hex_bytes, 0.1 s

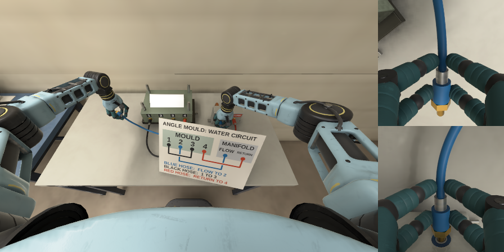R 188 613 416, 0 100 -4, -100 0 0, 5, tips 19 -11 132, 19 10 131, -19 14 130, -19 -15 131. L -371 546 440, 0 100 0, -57 0 -82, 5, tips 19 12 132, 19 -9 131, -19 -14 130, -19 15 130. Base. Head 0 56. Camera 1528, 0 83 56, 100 0 0

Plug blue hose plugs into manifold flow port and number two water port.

7DC7FB7FD800800800FFF8008008008008008008008008008008008008068047FC800800800FFF800800800800800800800800800800800800800800800800800
